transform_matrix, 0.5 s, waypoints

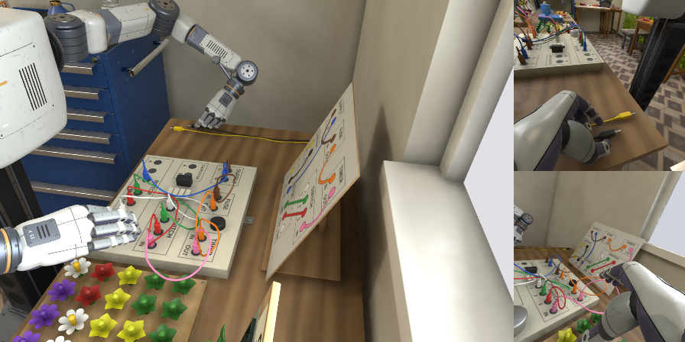R 463 -207 187, 4 56 -83, 67 60 44, 96, tips 15 -12 123, 21 106 124, 4 106 125, -13 107 122, -28 104 102. L 306 455 24, -64 -10 -76, -16 99 0, 14, tips 15 -27 124, 15 -67 125, 7 -44 75, -10 -40 66, -21 -39 60. Base. Camera 850 -546 661, -26 76 -60, 94 34 2
right matrix: -0.742 0.669 0.042 0.463 0.570 0.598 0.563 -0.207 0.352 0.442 -0.825 0.187; gripper: 0.096; thumb: 0.015 -0.012 0.123; index: 0.021 0.106 0.124; middle: 0.004 0.106 0.125; ring: -0.013 0.107 0.122; little: -0.028 0.104 0.102
left matrix: -0.753 -0.156 -0.640 0.306 -0.121 0.988 -0.099 0.455 0.647 0.003 -0.762 0.024; gripper: 0.014; thumb: 0.015 -0.027 0.124; index: 0.015 -0.067 0.125; middle: 0.007 -0.044 0.075; ring: -0.010 -0.040 0.066; little: -0.021 -0.039 0.060
base: 0.000 0.000 0.000

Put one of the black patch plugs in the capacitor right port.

right matrix: -0.742 0.669 0.042 0.463 0.570 0.598 0.564 -0.207 0.352 0.442 -0.825 0.187
left matrix: -0.740 -0.159 -0.653 0.301 -0.120 0.987 -0.105 0.455 0.662 0.001 -0.750 0.013; gripper: 0.006; thumb: 0.015 -0.032 0.124; index: 0.015 -0.062 0.125
